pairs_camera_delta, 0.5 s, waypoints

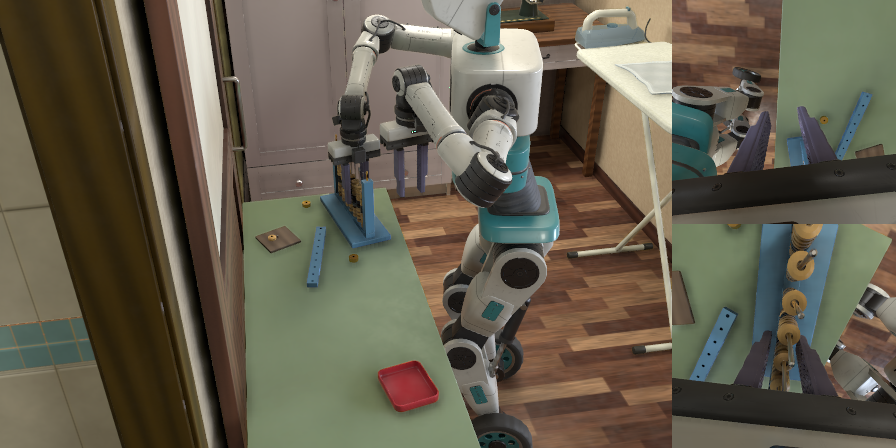R 55 -74 1993, 5 85 53, 94 -21 25, 35. L 172 -83 1695, 6 85 52, -95 21 -25, 39. Base. Camera 1081, -5 -85 -53

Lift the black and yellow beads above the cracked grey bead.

R: position x=+0 y=+4 z=+2 rotation rx=+0.0 ry=+0.0 rz=+0.1 grip=-35 | base forward=+0 left=+0 turn_left=+0.0
